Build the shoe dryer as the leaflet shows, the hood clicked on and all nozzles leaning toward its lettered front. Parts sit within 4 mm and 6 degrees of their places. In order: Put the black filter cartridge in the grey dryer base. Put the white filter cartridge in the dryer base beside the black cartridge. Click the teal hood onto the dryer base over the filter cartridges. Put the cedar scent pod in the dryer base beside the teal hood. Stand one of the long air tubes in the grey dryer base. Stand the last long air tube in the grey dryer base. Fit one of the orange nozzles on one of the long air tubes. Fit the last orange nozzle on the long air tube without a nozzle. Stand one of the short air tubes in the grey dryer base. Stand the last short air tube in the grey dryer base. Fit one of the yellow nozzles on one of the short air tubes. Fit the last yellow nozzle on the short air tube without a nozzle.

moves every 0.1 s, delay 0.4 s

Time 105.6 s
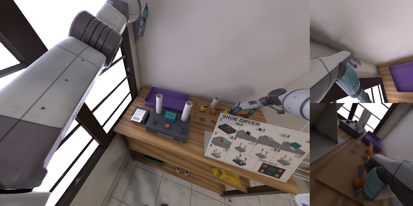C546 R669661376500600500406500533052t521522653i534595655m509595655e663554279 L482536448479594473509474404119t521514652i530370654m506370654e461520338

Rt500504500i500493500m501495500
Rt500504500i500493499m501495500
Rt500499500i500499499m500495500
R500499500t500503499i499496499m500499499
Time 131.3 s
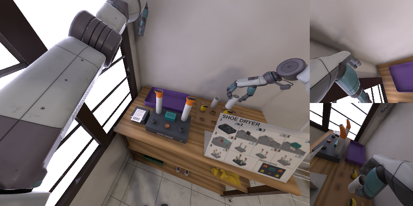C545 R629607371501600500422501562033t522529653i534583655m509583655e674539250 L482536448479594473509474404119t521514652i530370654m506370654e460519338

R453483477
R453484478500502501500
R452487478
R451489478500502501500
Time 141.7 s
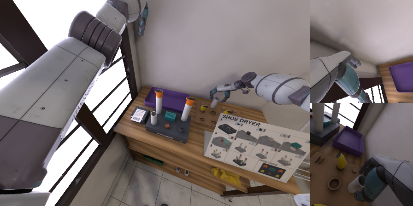C546 R634648409501600500419501558061t521517653i533598655m509599655e655557292 L482536448479594473509474404119t521514652i530370654m506370654e460520338

R500502500t500506500i500495500m500494500
hold
Rt500505500i500495500m500494500
Rt500504500i500495500m500494500
Ri500495500m500494500
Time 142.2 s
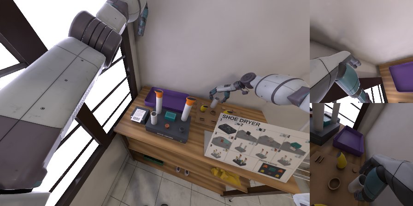C545 R634648409501600500419501558060t521518653i533598655m509598655e655557292 L482535448479594473509474404119t521514652i530370654m506370654e460520338

Rt500504500i500495500m500494500
Rt500504500i500495500m500494500
Rt500504500i500495500m500494500
Rt500504500i500495500m500499500
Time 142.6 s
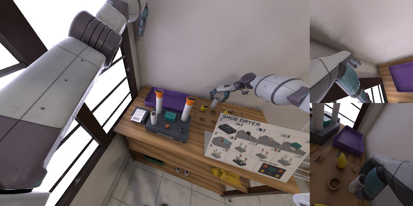C546 R634649409501600500419501558046t522524653i533591655m509591655e655557292 L482535448479594473509474404119t521514652i530370654m506370654e460520338

Rt500499500i500495500
R500499500t500505499i500498499m500496498
R500491500t501513497i499495498m500492497e502492499
R499481499t501518496i499494498m500491497
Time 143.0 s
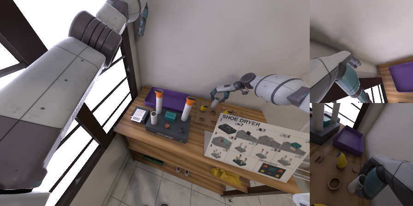C546 R634649409501600500419501558037t522527653i533585655m509584655e655557292 L482535448479594473509474404119t521514652i530370654m506370654e460520338

R495471494i499493498
R489467487
R482465480
R476465474500500501500t501517496m499491497
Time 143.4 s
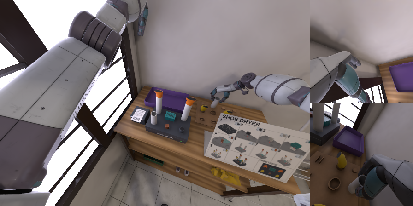C546 R634647409501600500419501558035t522528653i534583654m509583654e655556292 L482536448479594473509474404119t521514652i530370654m506370654e460520338

R473468470500501501500t501519496i499492498m499490497e517481470
R471470468499502501500t501521495i499490498m499489497
R469472467499503501500
R469475466499503501500
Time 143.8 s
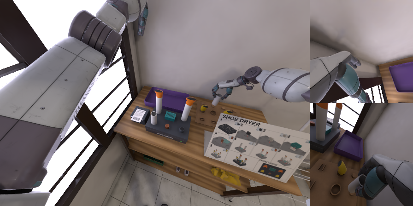C546 R629634404501600500419501558034t522529653i533583654m509583654e661549284 L482535448479594473509474404119t521514652i530370654m506370654e460520338

R469476466499502501500
R469476466500502501500
R468477465500503501500
R468478464499503501500
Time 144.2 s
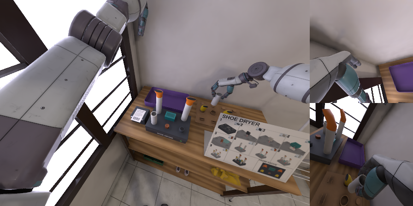C545 R617620391501600500421501561033t522529653i534583654m509582655e668542271 L482536448479594473509474404119t521514652i530370654m506370654e461519338

R468480463499502501500
R469483462499502501500
R469485462499502501500
R469486461499503500500
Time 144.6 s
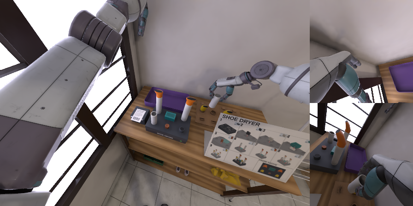C546 R603610375501600501423500564033t522529653i534583655m509582655e672540259 L482536448479594473509474404119t521514652i530370654m506370654e460519338

R468489460499503500500
R467492460500503501500
R466498461500503501500
R464504463499503501500
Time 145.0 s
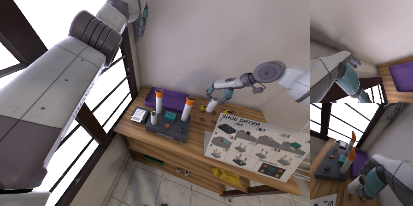C546 R590602359500600500426500567033t522529653i534583655m509582655e674538250 L482536448479594473509474404119t521514652i530370654m506370654e461519338

R463514470499504500500
R461523478499504500500
R462531491499504501500e493504535
R465535504500505501500
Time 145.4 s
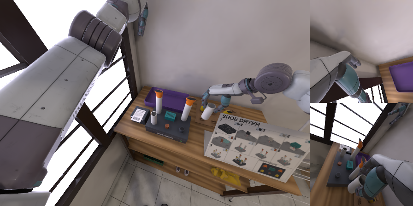C545 R576599341501600501429500571033t522529653i534583655m509582655e676538243 L482536448479594473509474404119t521514652i530370654m506370654e461519339

R471534514
R477533518500501500500
R486525516
R493517510
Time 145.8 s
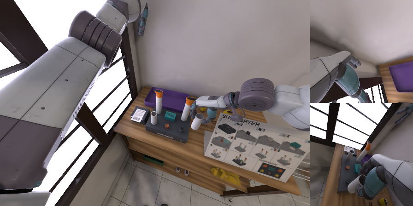C545 R559608331500600499434501575033t522529653i534583655m509582655e674539252 L482536448479594473509474404119t521514652i530370654m506370654e460520339

R498509504
R500505501
hold
R500500501
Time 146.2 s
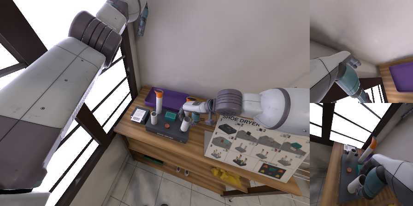C546 R549621337500600499436501577033t522529653i534583655m509582655e669543269 L482536448479594473509474404119t521514652i530370654m506370654e460520338

hold
R500500501
hold
hold
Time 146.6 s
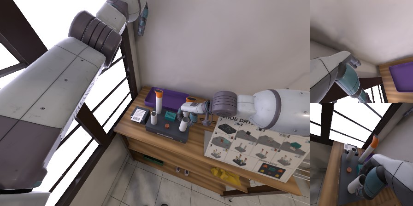C545 R548624338500600500436500577033t522529653i534583655m509582655e668545271 L482535448479594473509474404119t521514652i530370654m506370654e460520339

R500502500501500499500
R499505500502500498500
R499506500502500499500
R500507500
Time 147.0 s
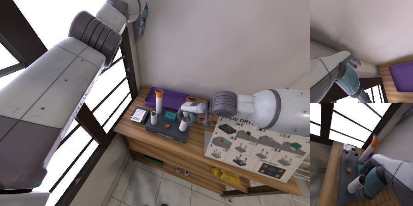C546 R548624339500600500436500577033t522529653i534583655m509582655e668545271 L482536448479594473509474404119t521514652i530370654m506370654e460520338

R500508500
R500508500
R500509500
R500511500
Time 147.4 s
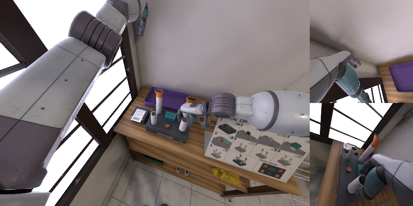C546 R548625339501600502436499577033t522529653i534583655m509582655e667546272 L482536448479594473509474404119t521514652i530370654m506370654e460520338

R500511500501500499500
R500510500
R500506500
hold
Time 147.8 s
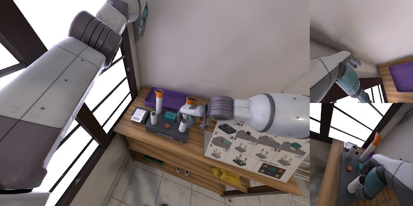C545 R548629339501600502436499577033t522529653i534583655m509582655e667547272 L482535448479594473509474404119t521514652i530370654m506370654e460520338

hold
hold
Rt501516497i499493498m500492497
R501500500t500505499i500498499m500497499
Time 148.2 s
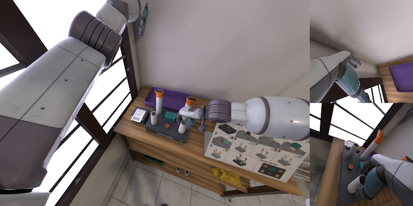C546 R548633339502600503436499577033t522529653i534583655m509582655e666549273 L482535448479594473509474404119t521514652i530370654m506370654e460520338

Rt500499500i500501500m500501500
hold
Ri500501500m500501500
Rt500499500i500501500
Rt500497500i500503500m500503500
R500498500t500493500i500508500m500509499
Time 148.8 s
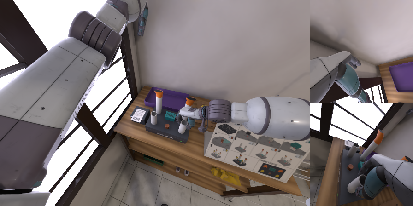C546 R548633339502600503436499577035t522528653i534584654m509583655e667549273 L482536448479594473509474404119t521514652i530370654m506370654e460520338

R500488500t500491500i500511500m500513499
R500475499t500491500i500510500m500511500
R503467495t500495500m500506500
R508464489t500499500e509483481
R518463485499498501500
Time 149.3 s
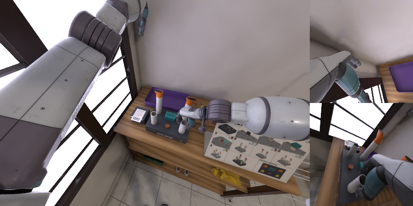C546 R548632339502600503436499577043t521524653i534588655m509588655e667548273 L482536448479594473509474404119t521514652i530370654m506370654e460520338

R526463483499496501500
R533464488499494500500
R538466496499492500500
R541470506499491500500
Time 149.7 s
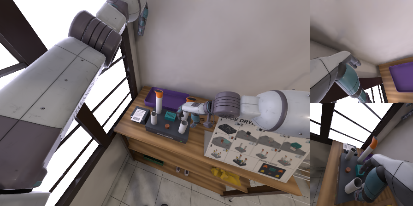C546 R550620336502600503436499577061t521517653i534597655m509598654e669543267 L482536448479594473509474404119t521514652i530370654m506370654e460520338

R543476513499491500500
R545482519499491500500
R546488522499492500500
R546495524499493500500
